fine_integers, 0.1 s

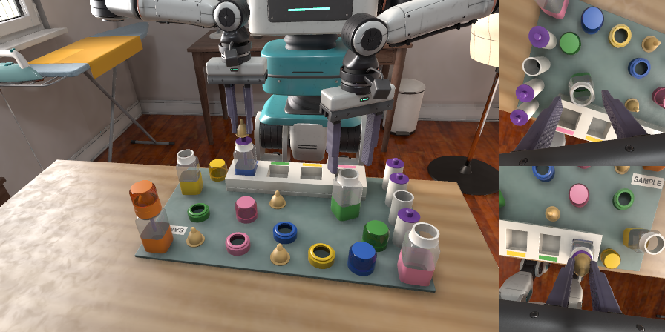R 334 -143 175, 0 0 -100, 1 -100 0, 25. L 427 110 151, 0 0 -100, 47 -88 0, 69. Base. Camera 1050 57 558, -80 -21 -56, -21 97 -7
33353,-14319,17549,31390,155,15,2485,42744,11041,15128,-30465,-7644,4,6868,0,0,0

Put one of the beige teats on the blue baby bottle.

33354,-14323,16949,31415,157,-2,2370,42843,11034,14328,-30468,-7644,6,6868,0,-1,-2
